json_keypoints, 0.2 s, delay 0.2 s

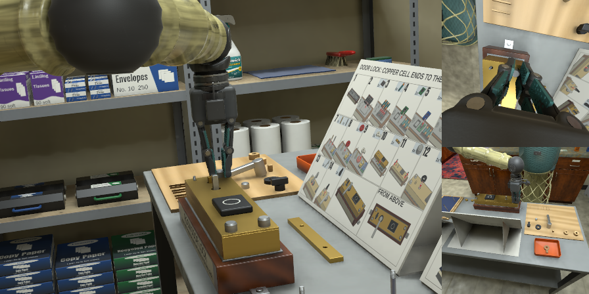R 639 -85 103, 0 0 -100, 100 -5 0, 13. Camera 509 -1206 381, 12 97 -21, 99 -14 -8
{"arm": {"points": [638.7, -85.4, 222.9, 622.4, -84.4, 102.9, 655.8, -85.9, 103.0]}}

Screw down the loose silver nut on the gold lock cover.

{"arm": {"points": [639.3, -84.5, 223.7, 633.3, -76.8, 103.7, 646.0, -92.4, 103.7]}}
